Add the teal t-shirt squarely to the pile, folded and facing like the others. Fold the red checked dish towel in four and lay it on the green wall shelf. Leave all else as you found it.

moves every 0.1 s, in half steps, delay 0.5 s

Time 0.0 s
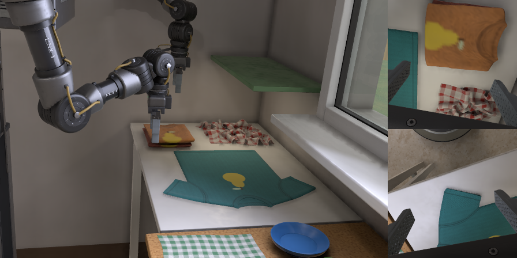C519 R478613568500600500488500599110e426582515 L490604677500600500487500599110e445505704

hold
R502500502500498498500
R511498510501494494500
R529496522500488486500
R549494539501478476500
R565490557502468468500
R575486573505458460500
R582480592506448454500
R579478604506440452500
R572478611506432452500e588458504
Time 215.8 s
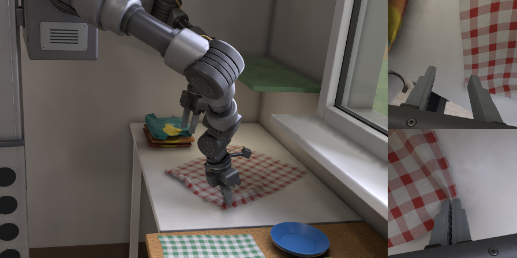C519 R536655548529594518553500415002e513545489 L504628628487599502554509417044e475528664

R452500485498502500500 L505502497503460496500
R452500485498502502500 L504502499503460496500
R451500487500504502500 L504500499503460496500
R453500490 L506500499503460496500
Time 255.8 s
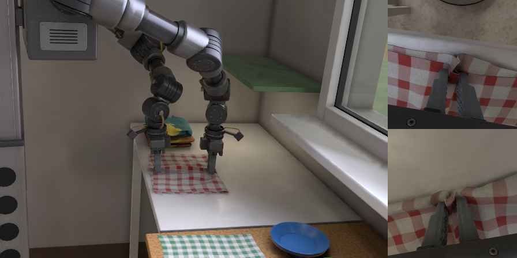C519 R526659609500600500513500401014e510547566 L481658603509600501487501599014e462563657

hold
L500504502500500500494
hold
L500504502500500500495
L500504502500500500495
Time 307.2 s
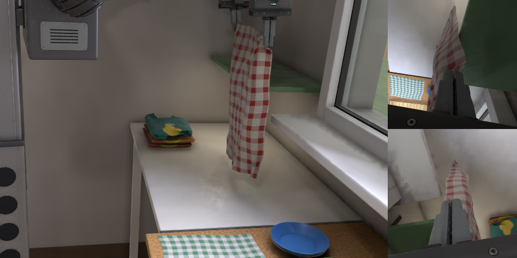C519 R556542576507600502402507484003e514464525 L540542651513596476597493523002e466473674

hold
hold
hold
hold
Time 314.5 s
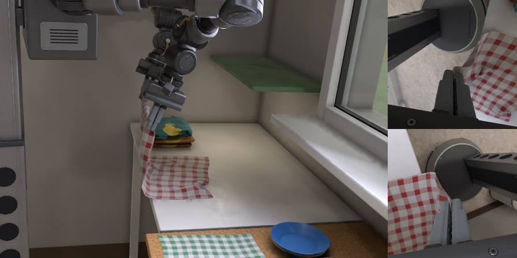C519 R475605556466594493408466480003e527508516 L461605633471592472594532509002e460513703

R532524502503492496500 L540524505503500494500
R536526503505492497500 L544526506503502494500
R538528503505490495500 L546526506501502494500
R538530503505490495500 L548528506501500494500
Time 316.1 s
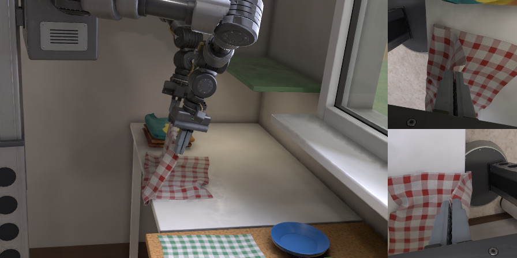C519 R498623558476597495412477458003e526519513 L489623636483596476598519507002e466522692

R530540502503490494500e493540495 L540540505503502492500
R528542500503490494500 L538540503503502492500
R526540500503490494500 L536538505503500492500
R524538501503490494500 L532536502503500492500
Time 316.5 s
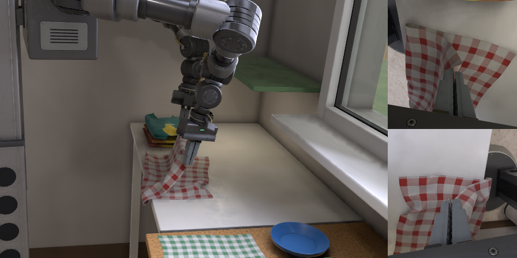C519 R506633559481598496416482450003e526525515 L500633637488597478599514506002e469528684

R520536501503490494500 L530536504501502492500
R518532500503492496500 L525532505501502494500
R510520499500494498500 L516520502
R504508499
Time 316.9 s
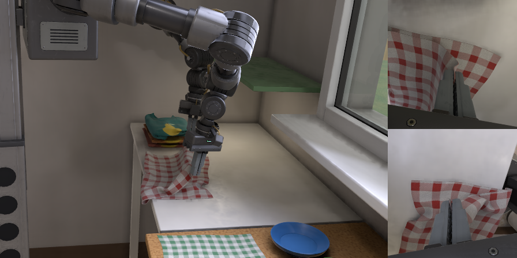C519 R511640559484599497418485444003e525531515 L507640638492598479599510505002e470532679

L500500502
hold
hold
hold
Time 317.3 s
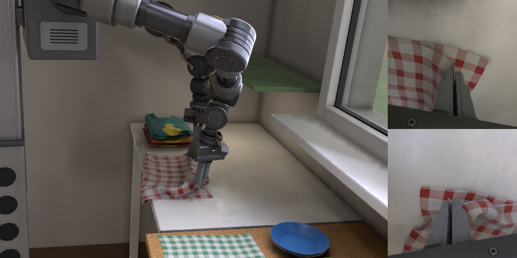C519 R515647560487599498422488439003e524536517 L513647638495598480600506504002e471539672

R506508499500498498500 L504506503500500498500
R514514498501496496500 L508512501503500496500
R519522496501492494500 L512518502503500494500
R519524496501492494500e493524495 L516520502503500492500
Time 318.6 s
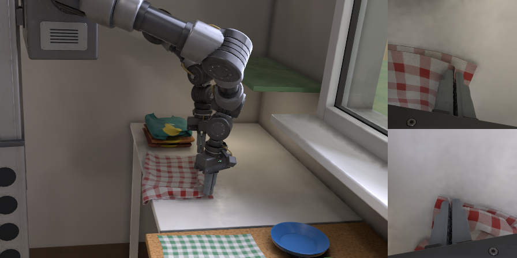C519 R522655559494600499427495432003e522541517 L517654638502598482600499504002e470545667

hold
R499498496498500500513 L505498505500500500514
R499498496498500500531 L509496505500500500532
R500494498 L512494502
R500490500500500500534 L512488500500498500521
R500478500500498500500 L508466501500496500500
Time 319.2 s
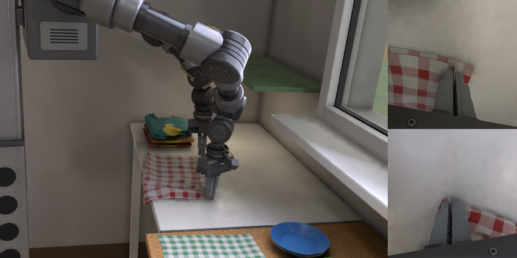C519 R523657559494600499428496430003e521542518 L518655638504598483600497504002e470546665

R500466500500496500500 L504446503500492500500
R500456502500494500500 L500438502500488500500
R500456502500492500500 L498444500500486502500
R500460502500492500500 L496462497500484502500
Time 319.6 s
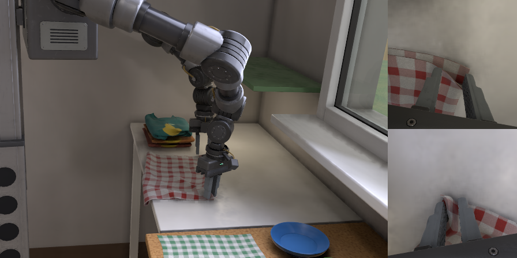C519 R523656559495600499428495430032e522542517 L520654639503598483600497504041e470546664

R504464501500492498500 L492482497502482502500
R504474503502490500500 L485494494501480504500
R503482505500490500500 L479494489499476504500
R503488510500488500500 L472494486499474506500
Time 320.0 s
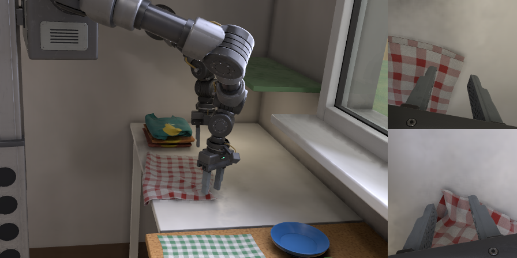C519 R524650559495600499430495429044e523538516 L521646639505598483600497509044e471539669

R504490519500486498500 L466494481499472506500
R505492525500484498500 L459496478499470508500
R506492527500484498500 L453496473499470508500
R508492533502484498500 L450498469499468508500
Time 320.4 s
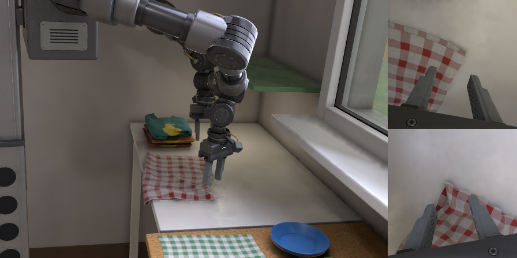C519 R524643559495600499435496424044e524532514 L519640638505599484597499523044e471536674

R507492537503482496500 L448498469499466508500
R507494541503480496500e504490543 L446498466499466508500
R504496543500480498500e502492545 L446498464499466508500
R504496543500482498500e500496542 L448498465499464506500
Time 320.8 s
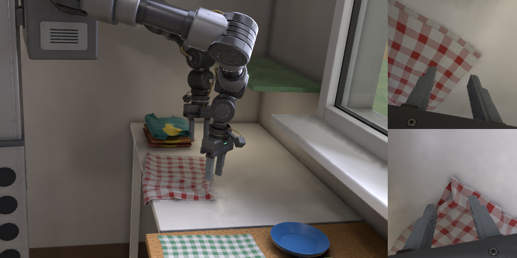C519 R525641562496600498442497419044e525531517 L513639635504599485592502540044e469537677

R502496543500480498500 L452498465501464504500
R501498538500480498500 L456500466501466504500
R497498536502482498500 L462500467501468504500
R495500534502482498500 L466502467502468502500
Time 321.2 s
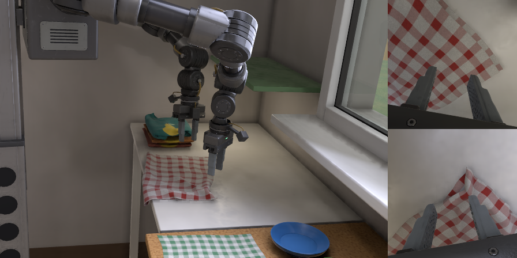C519 R526640570499600500454499411044e525530526 L502639628503599485578507562044e467541681

R494500531500482500500 L468502465504468503500
R494502529500482500500 L472504466504470503500
R492504529500482500500 L475506464504470501500
R492506527500482500500 L475506462504470501500
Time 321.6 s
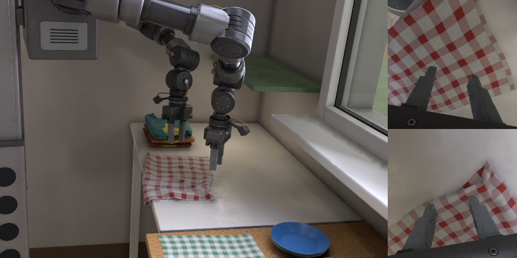C519 R527639578500600499466499406044e525530533 L492639621503599486561509579044e465545680

R492506527500484500500 L477506463504470501500
R495506525500484500500 L479508463504472501500
R495506525500484500500 L481510465504472499500
R495508525500484500500 L481510463504474499500
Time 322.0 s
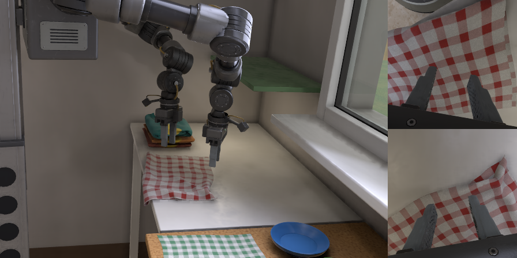C519 R526639584500600500477500403044e524530537 L487639615504599489544508589044e465549677

R493510525500484500500 L483510463504474499500
R493510521500486500500e492516515 L484510466504476501500
R493508521500486500500e492518513 L486510466504476501500
R495510520500488500500 L486508466506476499500
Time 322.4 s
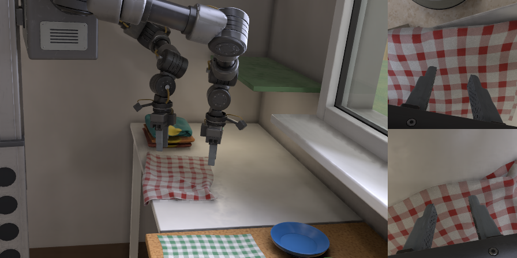C519 R525641590500600500490500401044e523531545 L482641607506600493522506597044e466554668

R495508520500488498500 L488508468506480499500
R496506512 L493504481504488499500
R497502506500496500500 L497502494
L500500500500498500500
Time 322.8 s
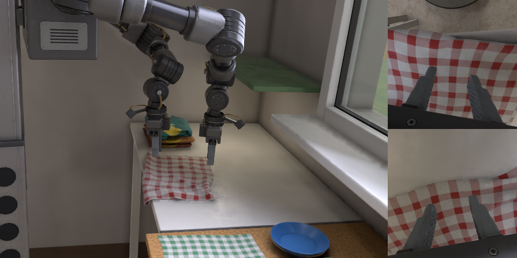C519 R523642594500600500499500400044e522533548 L479643601508600496507503600044e466557661

hold
L500500500
R498506498500502500518 L498508500500502500514
R495518493 L498518498500502498500e498504500
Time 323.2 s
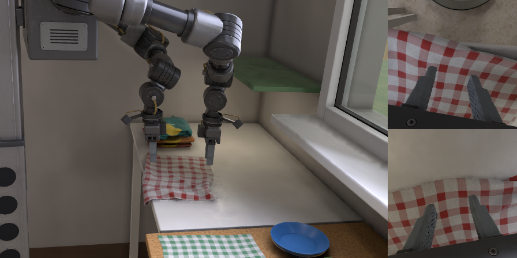C519 R522644598500600500507500400044e520535551 L477644595509600501493500600044e465559652

R491530493500502500500 L500530498500502498500
R491538493500502500500 L503536496498502498500
R495540495 L500540498500502498500
R494542497 L498542500
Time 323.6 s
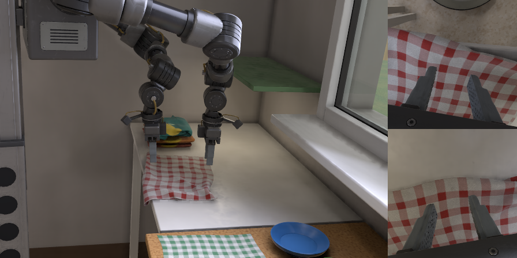C519 R522644598500600500508500400044e520535552 L477644595509600501492500600044e465559652

R496538499 L498538500
R498538498e486534500 L500536500
R500528500e487532492 L500526500
Re493520493 L500514500e490512503
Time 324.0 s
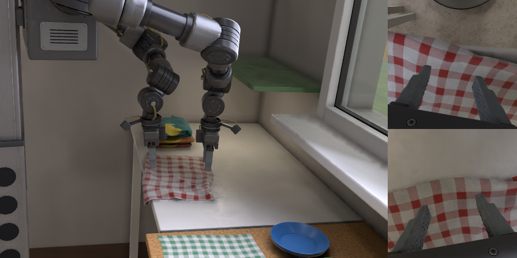C519 R521649597500600500506500400062e519539551 L477649594510600501494500600058e464561651

hold
hold
hold
hold
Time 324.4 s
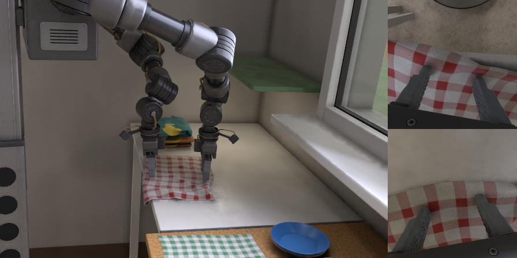C519 R520658596500600500506500400062e516547552 L477658594510599501494499600058e461566649

R500504498500500500490 L500504500500500500490
L500504500500500500490
L500504500500500500490
hold
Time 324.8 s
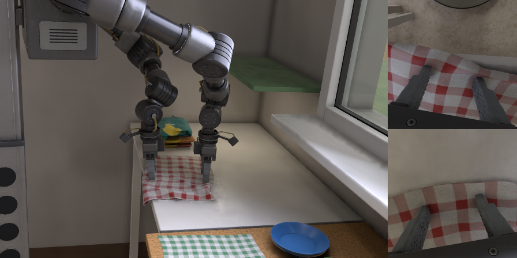C519 R520659597500600500506500400062e516547552 L477658594510599501494500600058e461567650

hold
hold
R500504500500500500490 L500504500500500500493
R500504500500500500490
hold
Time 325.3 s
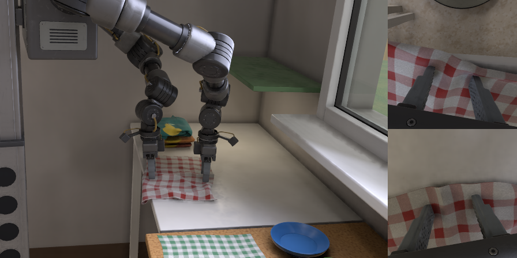C519 R520659597500600500506500400052e516547551 L477658594510599501494500600048e461567650

hold
R498504498500500502492 L500504502500500500490
L500504502500500500490
hold
hold
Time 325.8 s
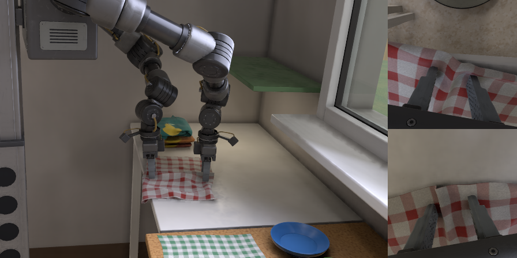C519 R520659597501600500506500400043e516547551 L477658594510599501494500600041e461567650

hold
hold
R500504500500500500490 L500504502500500500493
R500504500500500500490
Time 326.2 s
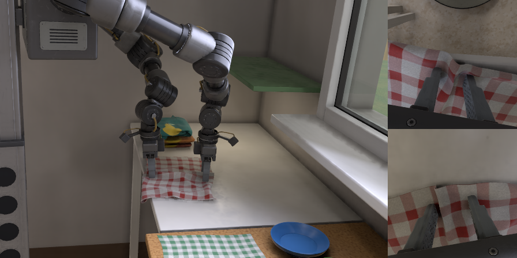C519 R520659597500600500506500400040e516547551 L477658594510599500494500600031e461567650

hold
hold
R500504500500502500492 L500504502500500500491
hold
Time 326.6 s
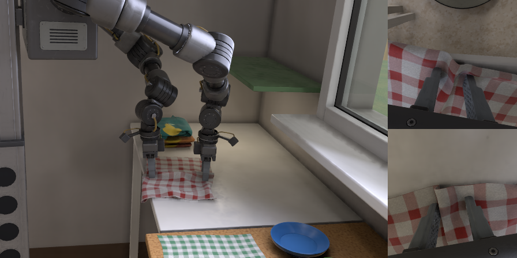C519 R520659596500600500506500400025e516547551 L477658594510599500494500600031e460567650

hold
hold
R500504498500500502491 L502506502502500500493
hold
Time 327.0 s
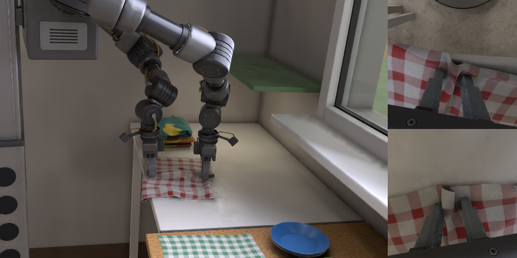C519 R520659597500600500506500400019e516547551 L477658594511599500494500600018e460567650

hold
hold
R500506498500500500495 L500504502500500500495
R500506498500500500495 L500504502500500500495
hold
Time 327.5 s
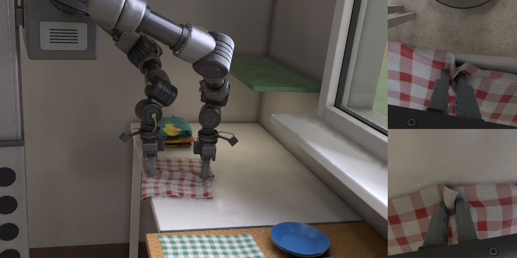C519 R520658597500600500505500400010e516547551 L477658594511599500494500600010e460567650

hold
hold
hold
hold
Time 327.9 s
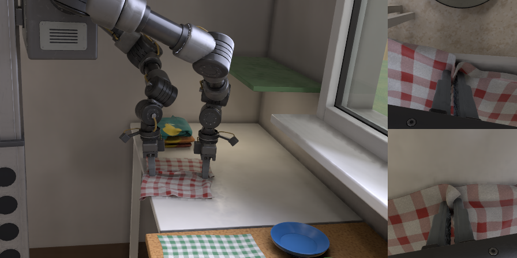C519 R520658597500600500505500400006e516547551 L477658594511599501494500600005e460567650

R500494498 L499494504500502502500
R500482498498502500500 L501482508500504502500
R502470500500504500490 L502470512500504500490
R504464503500506500500 L502464512500506500500
R503458505500506500500 L502460512500506500500
R503458505500506500500 L502460512500506500500
R504460503500506500500 L502460512502506500500
R504462503500506500500 L503462510e517472510
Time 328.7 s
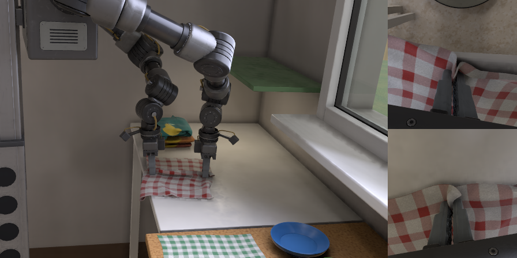C519 R520657597500600500505500400004e517546551 L477657595510599500495500600004e461566651

R502466502 L501466510500504502500e521464509
R502470502498504500500 L501470510500504500500e521460509
R502480502 L501480506e516470504
R500492500500502500500 L500492502500502502500
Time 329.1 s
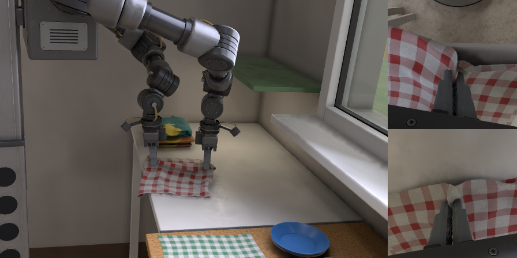C519 R521648597500600500500500400004e520540549 L477648597511599500500500600003e464561656

hold
hold
hold
hold
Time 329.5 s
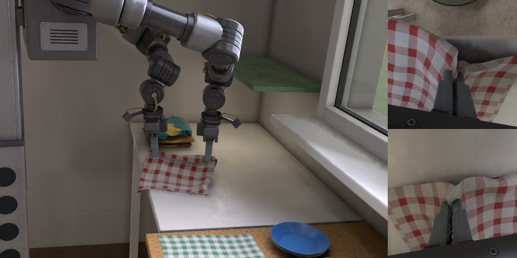C519 R522642598500600500498500400004e521537548 L478642599511599499502500600003e467556657

hold
hold
R500484502500506500500 L500484512502506500500e509478509
R499468504500512500500 L499468522502512500500e517454521
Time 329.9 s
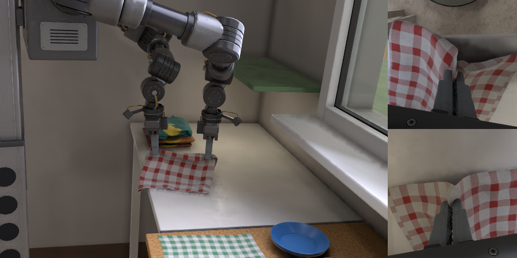C519 R522641598500600500497500400004e521536548 L478641599510599499503500600003e468554657

R499456506500518500500 L500456530500516500500e520444529
R497456504498518500500 L500456532500518502500e518442533
R497454506500520500500 L501454534500520502500e518436533
R499452506500520500500 L503452535502520502500e514440532
R497452504500520500500 L503452537502522502500e507450537
R497448506500522500500 L505448537500522502500e503450541
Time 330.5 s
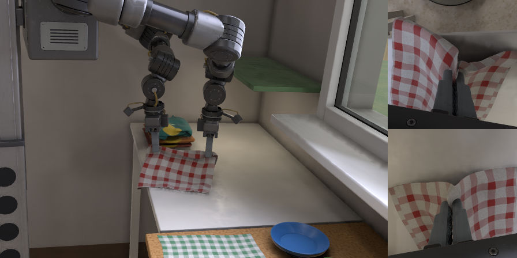C519 R522637598500600500492500400004e522533547 L478637602510599499508500600003e470547661

R495448505500522502500 L505448539500522502500e505432537
R495448505498524502500 L505448539502522502500e506424533
R495446507498524500500e503462506 L507446539502524502500
R495446507500524500500e503452505 L509446542501524504500
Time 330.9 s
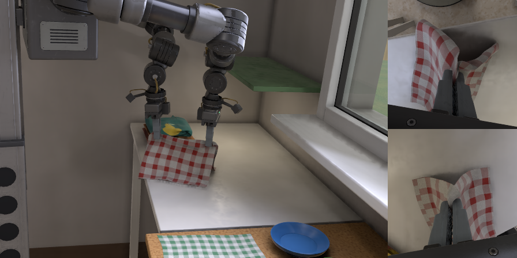C519 R521629599500600500480500402004e523530546 L478629608510600498520500598003e473538666

R495444507500524500500e503444508 L510446542501526504500
R493446507500526500500e503452508 L510446542502526502500
R493446507500526500500e499450508 L512446542502526502500e495468522
R491446507500526500500e499446508 L512446542502526502500e480452542
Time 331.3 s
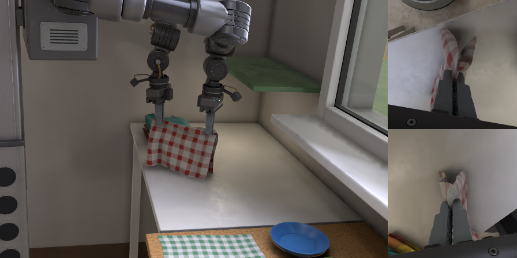C519 R521619600500600500465500406004e524524545 L480619616508600497534500594003e474525673

R491446507500528500500e496442512 L516448543500528502500e479448537
R489448509500530500500e495444509 L516448543502530502500e481444534
R489450509500530500500e493452505 L519450541504530503500e484452528
R489452509500530500500e493452505 L521450541504530503500e483450520
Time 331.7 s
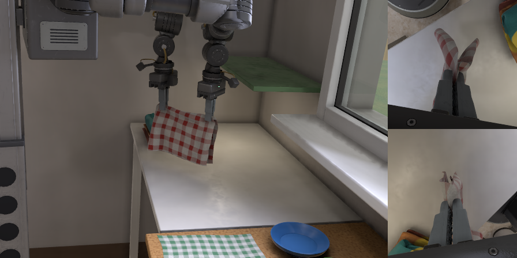C519 R519608602500600500450500414004e525514547 L482608624506600497550500586003e472514681

R489452507502530500500e491450505 L523452539504530501500e482434512
R487452508502530498500e491454505 L523454537506530501500e485432504
R486452510502528498500 L521454537506528501500e483440508
R488452513500528498500 L521452537504528499500
